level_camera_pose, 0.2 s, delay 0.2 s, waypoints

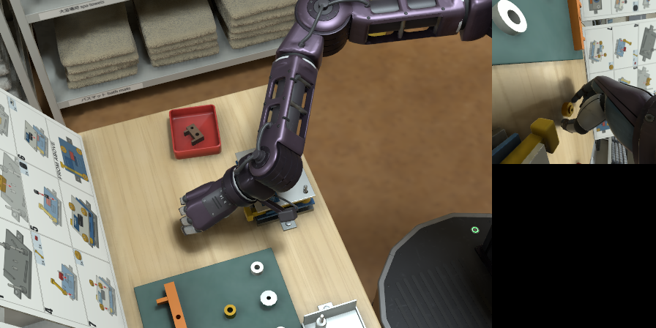R -112 1060 653, -33 84 43, -79 0 -62, 22, tips 13 15 104, 13 63 105, 5 36 63, -8 34 56, -18 33 50. Base. Camera 1923, -2 81 58, 100 3 0
R472765413467584543421500438022t500500500i500500500m500500500r500500500l500500500 B500500500

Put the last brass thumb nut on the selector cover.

R472765413467584543421500438023r500500498l501499499
